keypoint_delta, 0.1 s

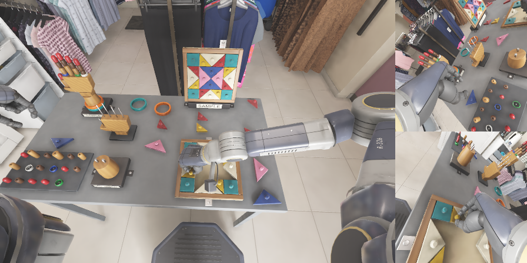R -23 582 237, 0 100 0, -95 0 32, 2, tips 15 34 124, 16 58 126, 7 44 67, -10 42 59, -21 40 54. L -513 397 323, 0 100 0, -60 0 -80, 14, tips 15 -27 124, 15 -68 125, 7 -44 74, -10 -40 66, -21 -39 59. Base. Head 2 55. Camera 618, 0 82 57, 100 0 0

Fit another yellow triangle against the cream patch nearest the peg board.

R499501499495501502504501499t500501500m500500500r500500499l501500500 L500500500t500500500i500500500m500500500r500500500l500500500 B500500500
